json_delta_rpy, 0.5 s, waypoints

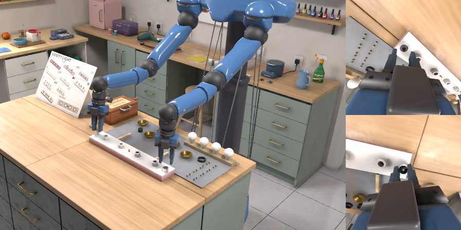R 727 -231 67, 15 6 -99, 38 -93 0, 24. L 724 222 82, 0 1 -100, 50 -87 -1, 35. Base. Camera 1858 1199 999, -69 -58 -43, -66 75 4

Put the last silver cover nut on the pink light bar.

{"right": {"position": {"x": -0.6, "y": -0.6, "z": -9.9}, "grip": 0.00}, "left": {"position": {"x": 0.0, "y": 0.0, "z": -0.1}}, "base": {"forward": 0.0, "left": 0.1, "turn_left": 0.0}}
